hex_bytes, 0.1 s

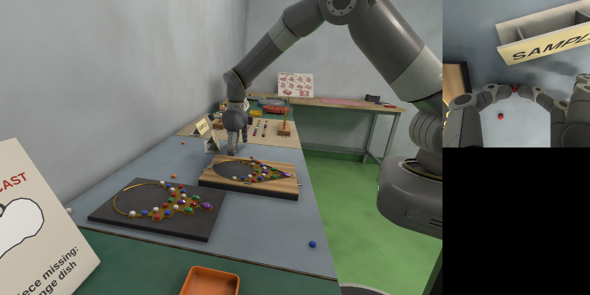R 64 327 895, 2 100 9, 21 -9 97, 9, tips 0 -20 158, 30 119 162, 0 12 160, -30 120 161. Base. Camera 1134, 2 33 94, 100 -5 0

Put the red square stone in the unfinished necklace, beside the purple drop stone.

78376278680180E754FFF8008008008007EE80F8008008008007E181A800800800
